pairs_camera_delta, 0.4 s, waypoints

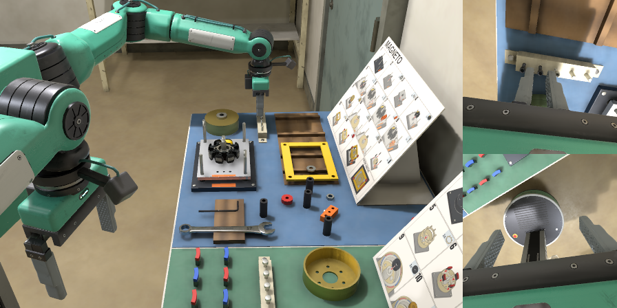R -192 130 607, 2 82 56, -31 54 -78, 110. L 87 -136 1421, 3 82 57, -1 57 -82, 18. Base. Camera 731, -2 -82 -57

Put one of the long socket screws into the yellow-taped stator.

R: rotation rx=+0.1 ry=+0.0 rz=+0.0 | L: position x=-1 y=+0 z=+0 grip=-18 | base forward=+0 left=+0 turn_left=+0.0
